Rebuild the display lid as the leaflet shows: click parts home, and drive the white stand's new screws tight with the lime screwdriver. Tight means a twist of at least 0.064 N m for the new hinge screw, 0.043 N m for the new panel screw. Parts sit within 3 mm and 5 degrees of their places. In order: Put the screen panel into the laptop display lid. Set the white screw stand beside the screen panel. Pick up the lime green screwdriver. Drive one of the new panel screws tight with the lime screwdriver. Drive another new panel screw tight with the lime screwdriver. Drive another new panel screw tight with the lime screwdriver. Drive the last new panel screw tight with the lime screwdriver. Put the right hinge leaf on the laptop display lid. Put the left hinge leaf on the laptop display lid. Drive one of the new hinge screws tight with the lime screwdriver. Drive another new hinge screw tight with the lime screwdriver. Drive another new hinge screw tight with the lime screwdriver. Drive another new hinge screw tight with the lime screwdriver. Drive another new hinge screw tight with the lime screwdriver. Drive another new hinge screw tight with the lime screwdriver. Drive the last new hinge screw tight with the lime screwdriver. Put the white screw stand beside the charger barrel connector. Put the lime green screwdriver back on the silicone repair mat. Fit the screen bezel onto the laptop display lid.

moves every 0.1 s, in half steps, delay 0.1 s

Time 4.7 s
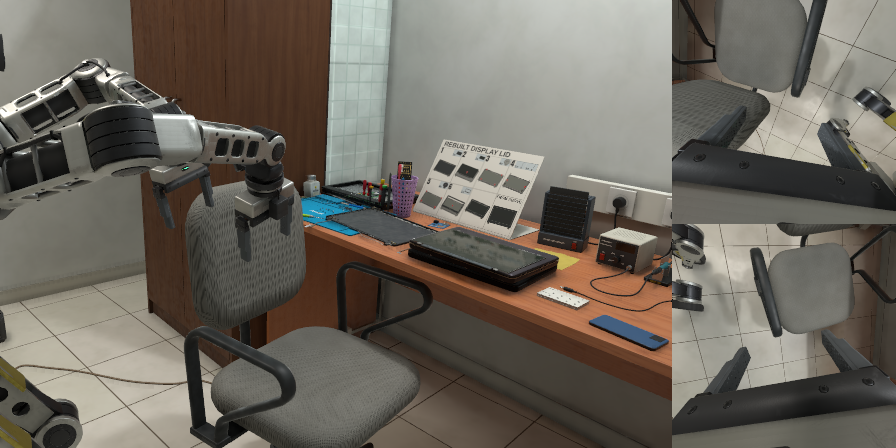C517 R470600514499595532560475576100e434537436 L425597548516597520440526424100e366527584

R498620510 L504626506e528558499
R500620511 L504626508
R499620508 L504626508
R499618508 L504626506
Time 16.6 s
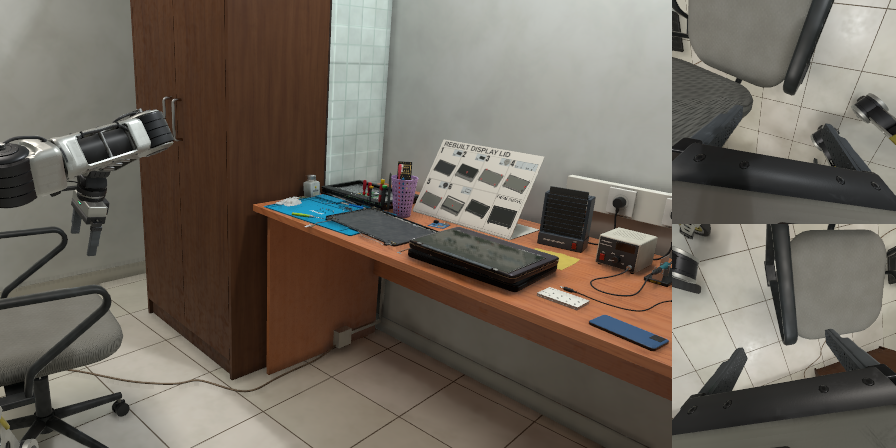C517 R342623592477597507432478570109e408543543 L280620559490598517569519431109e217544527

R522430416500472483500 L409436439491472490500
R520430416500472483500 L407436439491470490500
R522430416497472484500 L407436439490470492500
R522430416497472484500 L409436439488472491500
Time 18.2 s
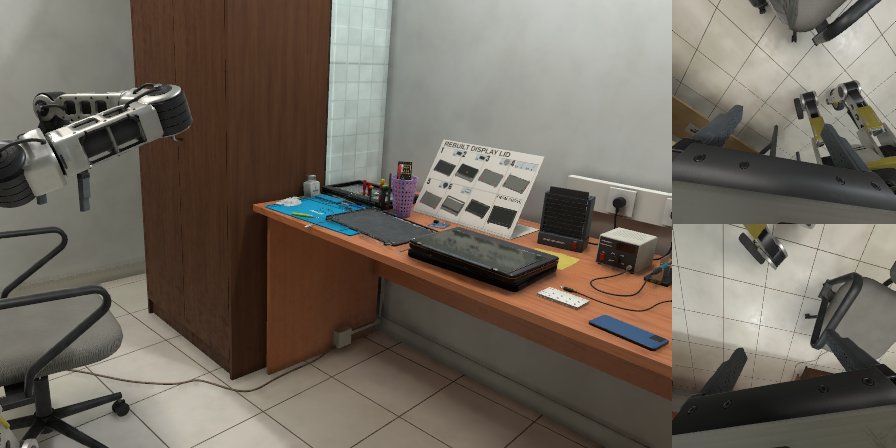C517 R352590554500600500406500533109e419532528 L239591531500600500597500478109e184541484

L515512482500436500500e501492496
L513510481500442500500
L510504489500460500500
L504502495500480500500
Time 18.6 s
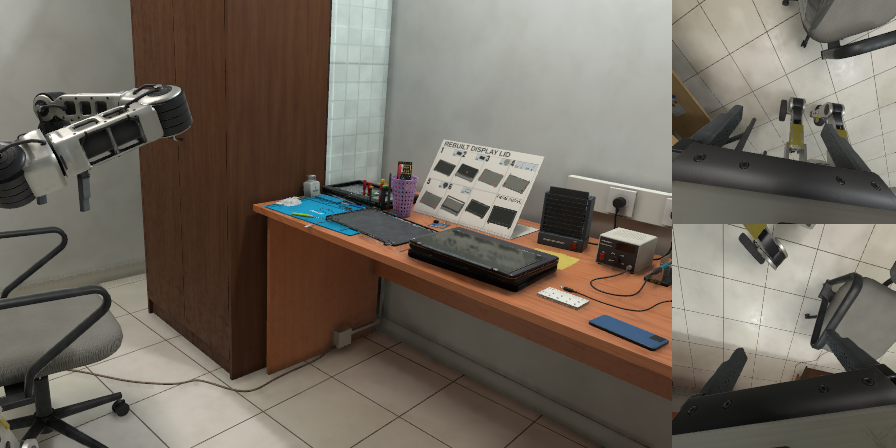C517 R352590554500600500406500533109e419532528 L242593527500600500599500517109e185540484

hold
hold
hold
B500500498
B500500494
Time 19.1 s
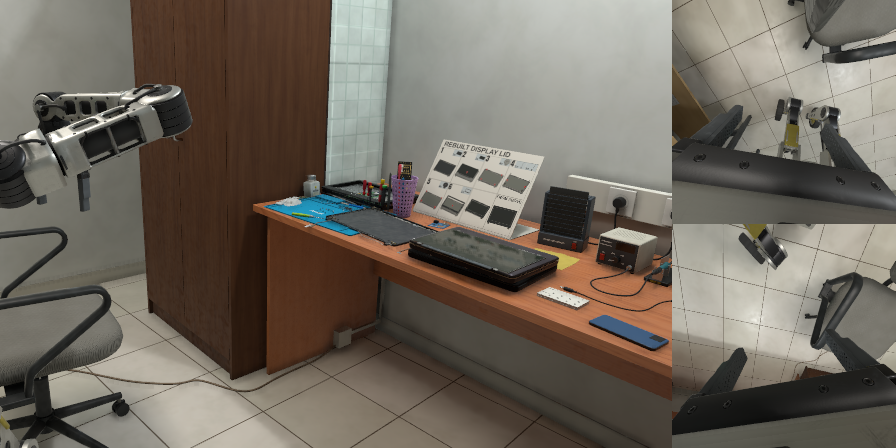C517 R352590554500600500406500533109e419532528 L242593527500600500598500519109e185540484

B501500487
B501500480
R503500499 L502500501 B501500473
B501500467
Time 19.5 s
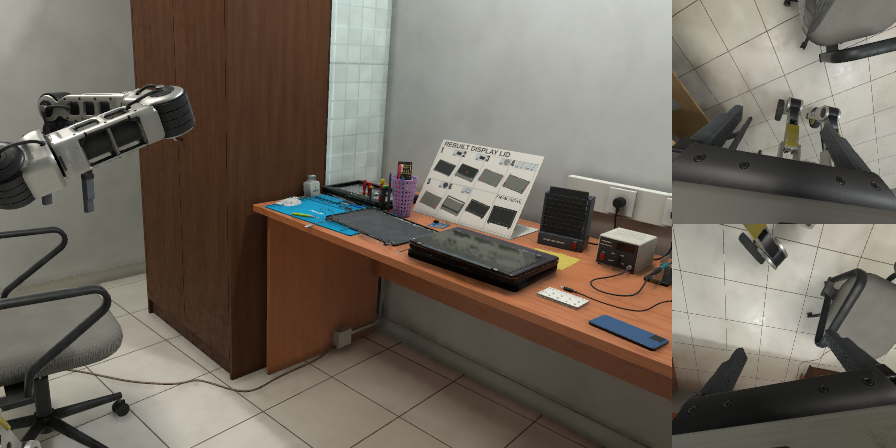C517 R357590552500600500408500538109e423532522 L246593532500600500599500514109e186540491

B501500460
B502500454
B502500448
L502500501 B502500443
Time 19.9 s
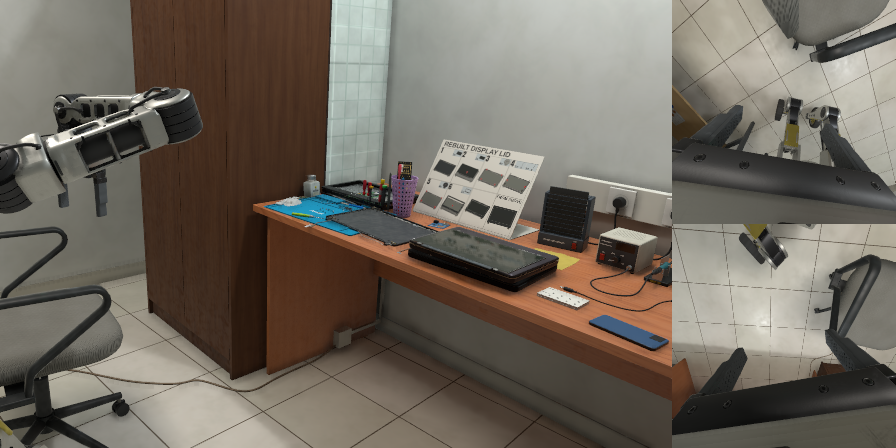C517 R369590545500600500414499550109e430532506 L256593541500600500600500500109e191540509

B502500438
B503500434
B503500429
B503500425
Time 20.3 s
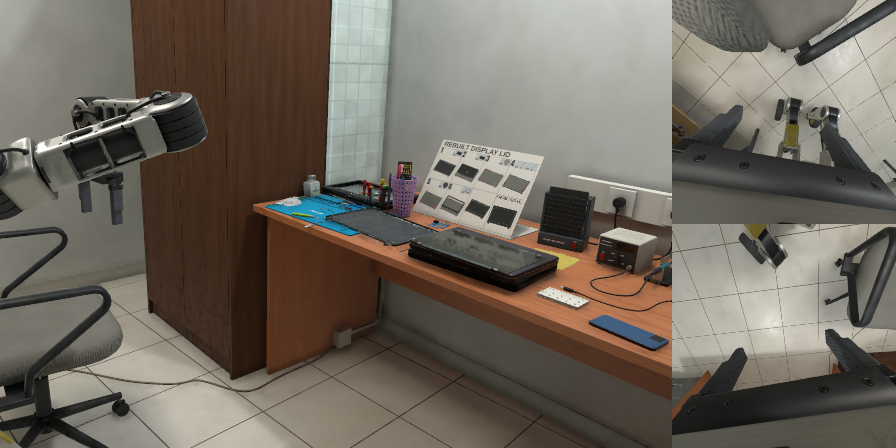C517 R384590533500600501425499566109e436532483 L273593551500600500598500481109e203540533

R501500498 L500500500 B502499422
B503499420
B503500418
B503500417
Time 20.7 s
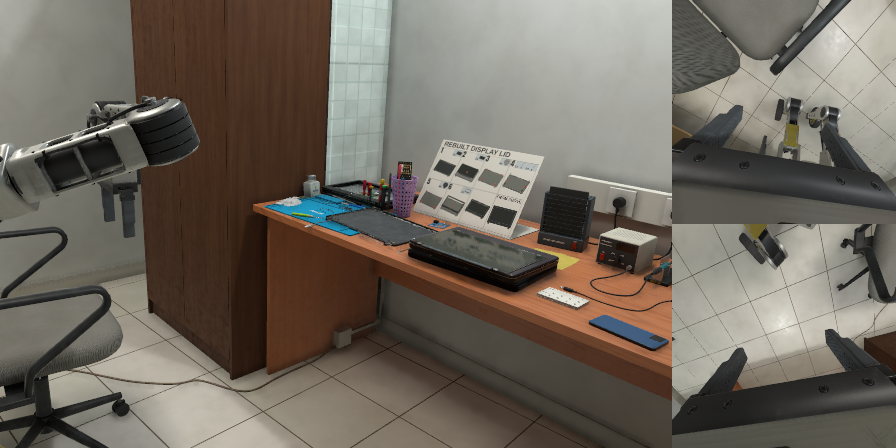C517 R399590515500600501443499582109e438532454 L295593559500600500591500458109e223540558

R500500500 L500500500 B503500416
B503500415
B503500415
B503500417
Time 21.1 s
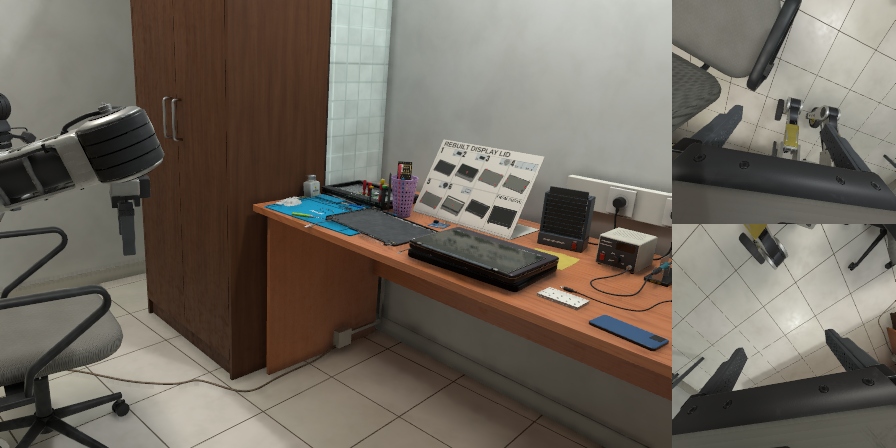C517 R410590492500600501466499594109e431532423 L320593561500600500577500436109e250540579

B503500418
B503499420
B503499422
B503500425
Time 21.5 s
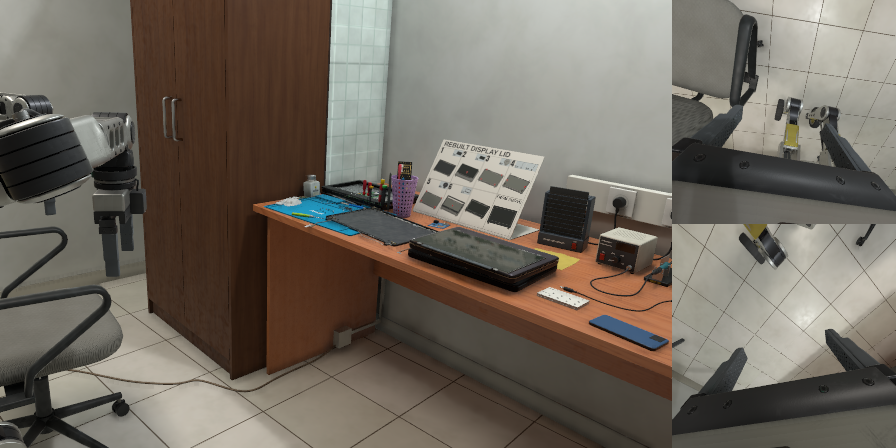C517 R414590469500600501490499599109e418532396 L344593557500600500559500419109e280540591

B503500429
B502500433
B502500438
R500500500 B502500442
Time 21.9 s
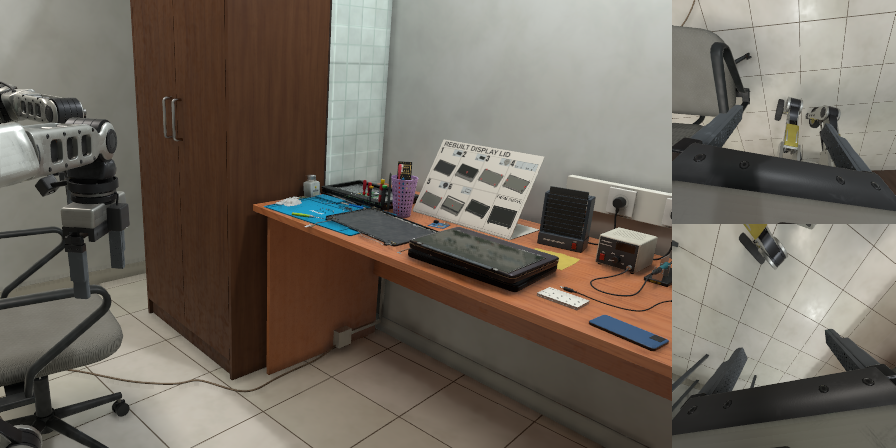C517 R413590449500600501510499599109e403532377 L363593550500600500541500409109e307540596

B502500448
B502500453
R499500502 B501500460
L499500502 B501500466
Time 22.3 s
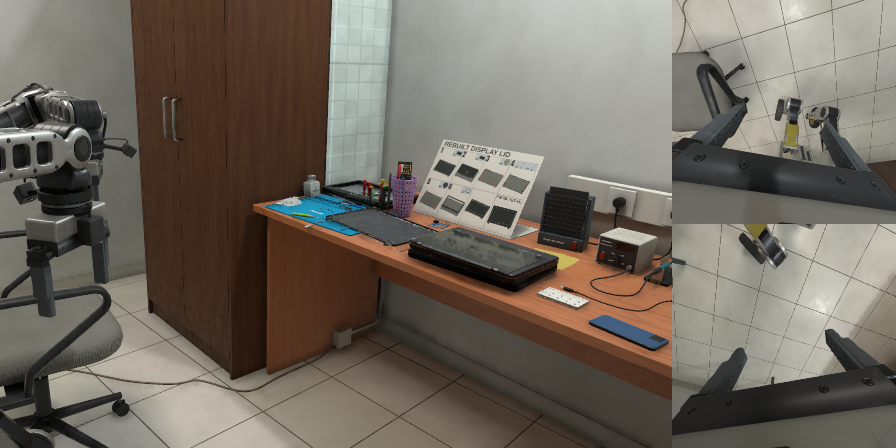C517 R410590435500600501525499597109e389532366 L375593542500600500528500404109e327540596

B501500472
B501500479
B501500486
L497500501 B500500493
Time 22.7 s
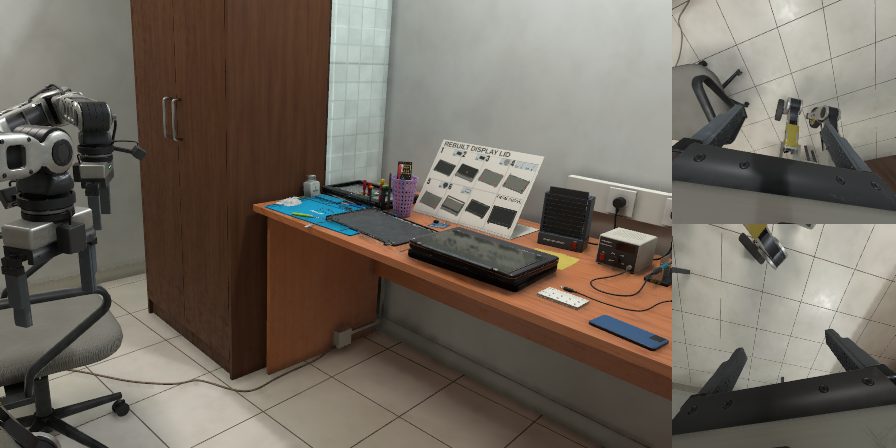C517 R408590429500600501531499595109e383532361 L380593538500600500521500402109e335540595

R502500501 B502500498
B506500502
B512500503
B519500504
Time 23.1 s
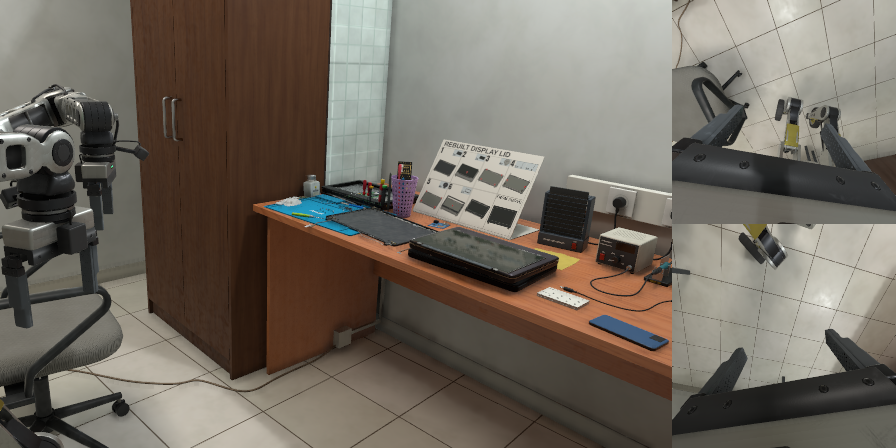C517 R410590430500600500531499595109e385532362 L382593539500600500521500402109e337540596

B525500506
B531500508
B537500509
B542500510
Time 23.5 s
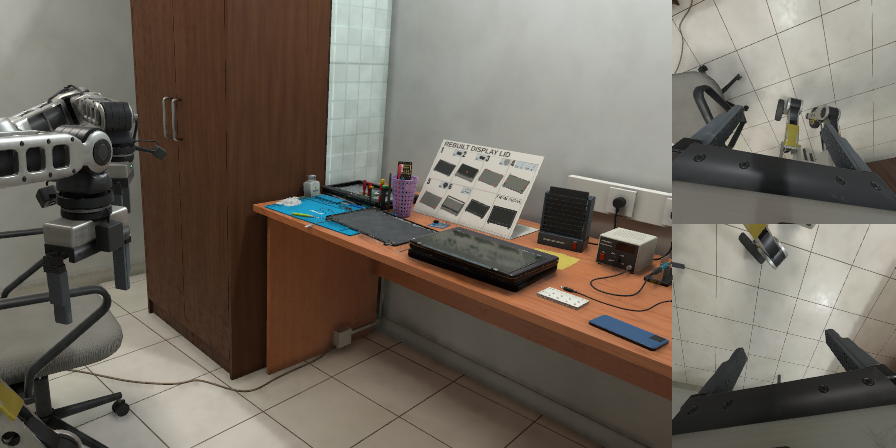C517 R424590435500600500529499596109e401532366 L393593543500600500524500403109e347540599

B547501511
B551501512
R499500502 B556501513
B560500514
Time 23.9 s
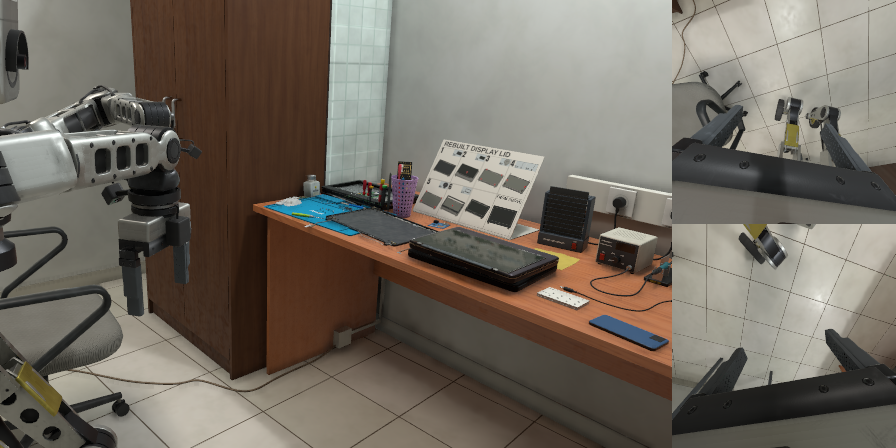C517 R446590444500600500525500597109e426532374 L411593551500600500527500404109e364540605

B563501515
B566501516
B569501516
B571501517
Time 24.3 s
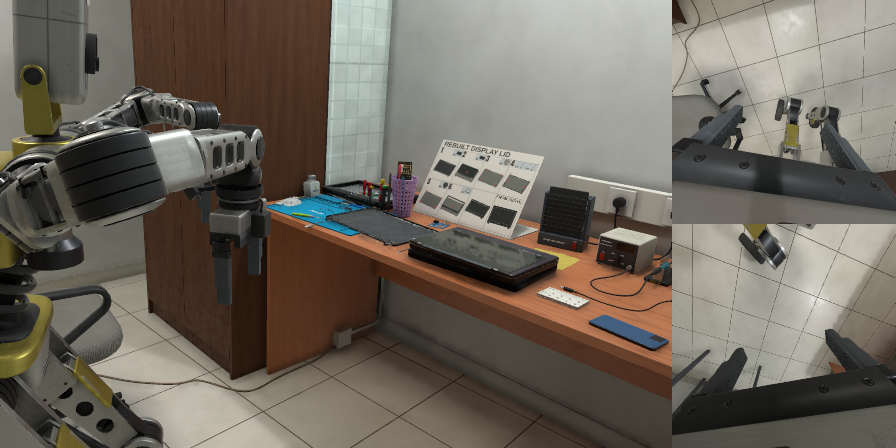C517 R475590456500600500521500598109e458532386 L435593562500600500532500405109e385540614

B572501517
B573501517
B574501517
B574501518
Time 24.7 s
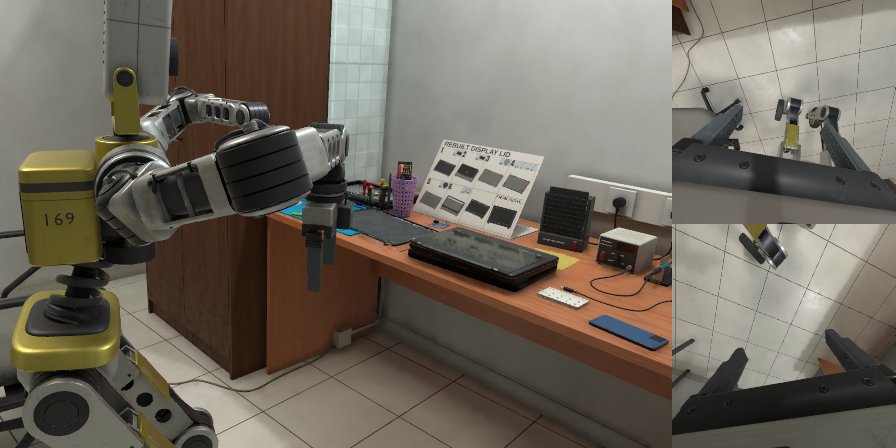C517 R507590472500600500516499599109e493532401 L461593575500600500536500407109e408540625

B573501518
R500500500 L500500500 B571502517
B570502516
B568501516
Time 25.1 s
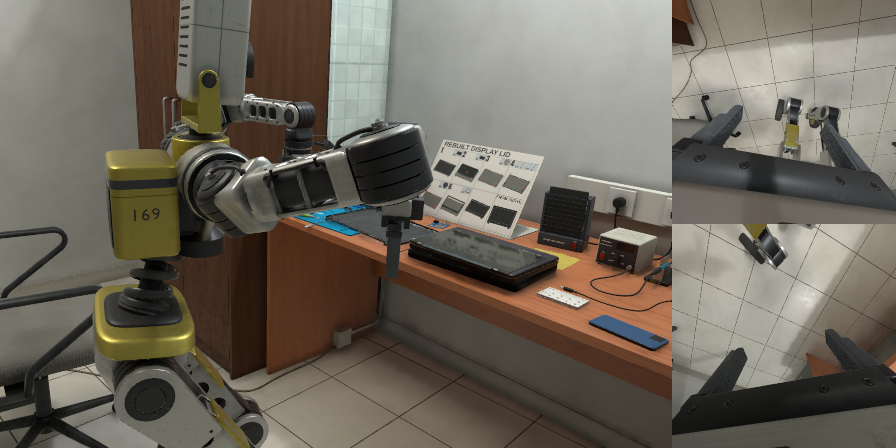C517 R536590490500600500511500599109e526532418 L486593590500600500541500409109e430540637

B565500516
B562501515
B558501514
B554501513
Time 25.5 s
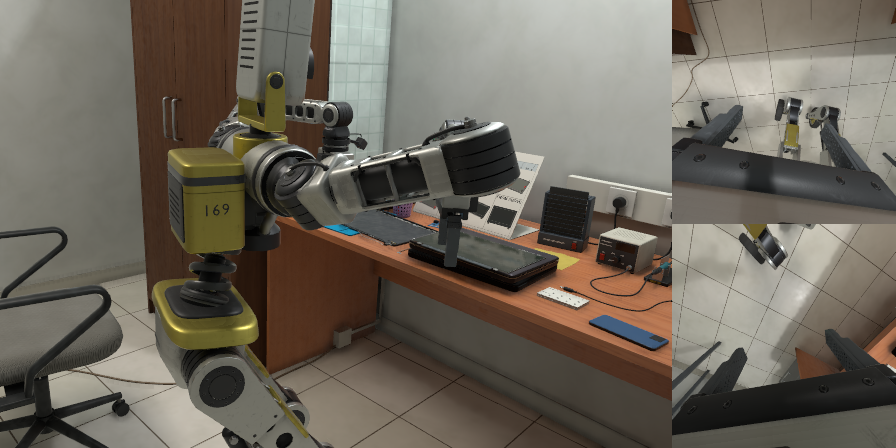C517 R562590506500600500506500600109e555532434 L507593604500600500545500411109e449540648

B550500512
B545500510
B539500509
B534500508
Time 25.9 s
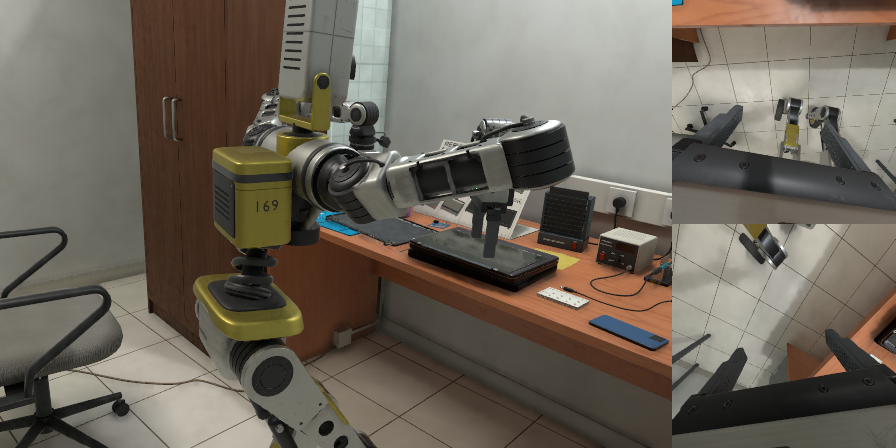C517 R580590518500600500503500600109e575532446 L522593615500600500548500412109e463540656

B528500507
B523500506
B516501504
B510500502
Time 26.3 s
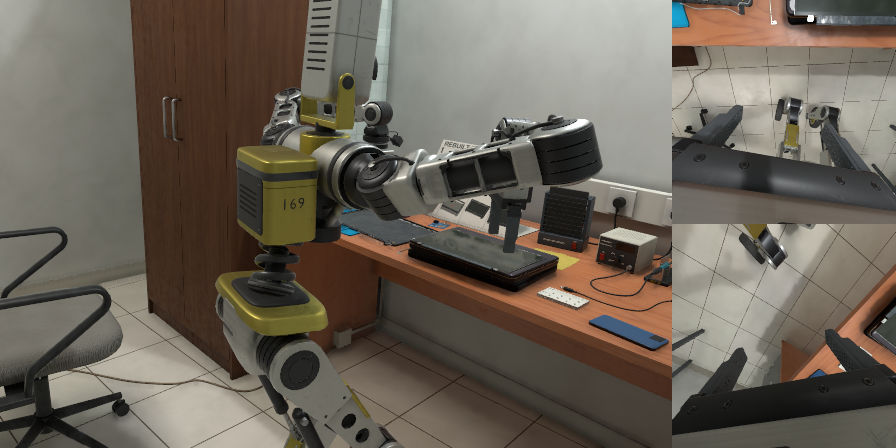C517 R589590525500600500501500600109e586532453 L529593620500600500550500413109e469540661

hold
hold
hold
hold
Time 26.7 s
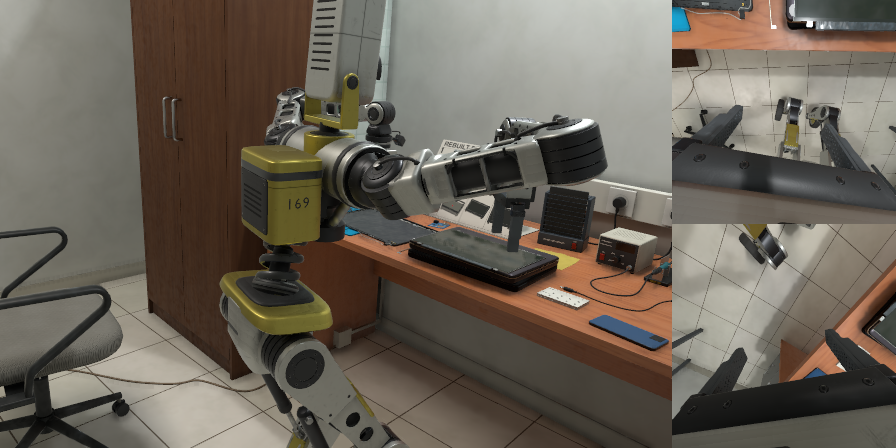C517 R590590525500600500501500600109e586532453 L529593621500600500550500413109e470540661

hold
R500500500502496501500 L507504488494508498460
R499500502503492499500 L513512471488520493460
R498500506505486498500 L525522443476538485460
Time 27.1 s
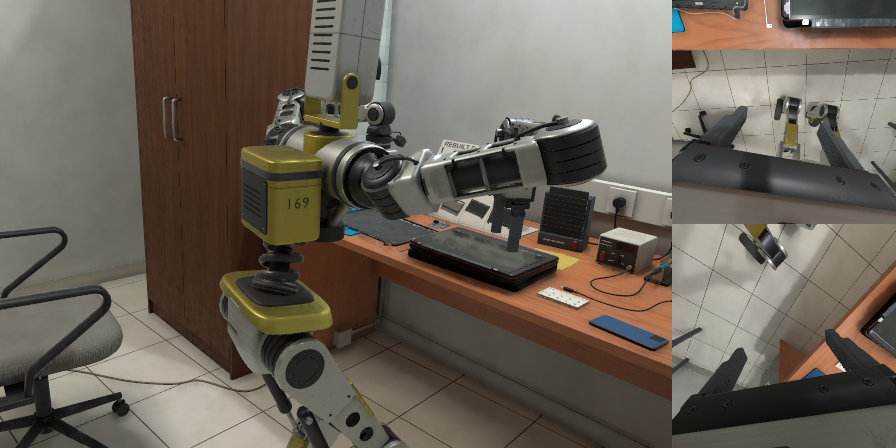C517 R590590526500600501498499600109e586533453 L531594618502600496544495410069e471541662

R499500508507480498500 L536528419466556477460
R499502508510476497500 L544528401461566467463
R498502510510474497500 L550524391458568457500e524530504
R497500509510472495500 L552514391458566446500
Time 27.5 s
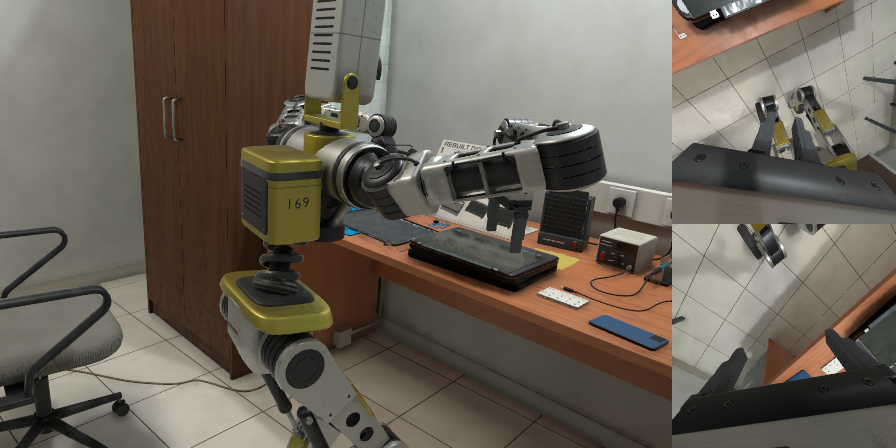C517 R589590527502600508481493598109e586535451 L540600598516592465496465406024e476546663

R498500510510472495500 L555506396461560437500
R498500510510472495500 L558496404466552428500
R498500510510472495500 L561490414473544422500
R497500509511472493500 L566486428479532416500e522546499
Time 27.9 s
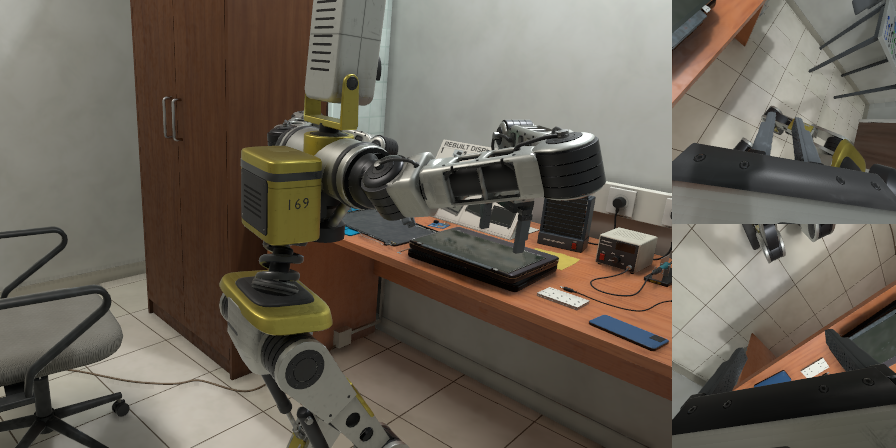C517 R589590530503599516460486591109e585537449 L553600577536567435441461429024e481557663

R497500509509474493500 L567484445486520414500e520546497
R499500508509478493500 L559486466496508424500e515554495
R500500506506482494500 L549490482500500434500e503572491
R498500506506482496500 L544490490505494440500e491594484
